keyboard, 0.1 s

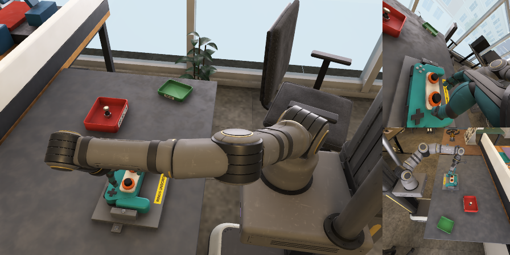R -155 597 433, 0 100 0, 76 0 65, 50, tips 13 8 104, 20 71 105, 5 71 105. Base. Camera 1560, 1 70 72, 100 -1 0

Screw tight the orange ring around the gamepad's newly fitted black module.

> d11 r11 w8 q7 z29 thumb 0 -5 0 index 0 5 0 middle 0 5 0
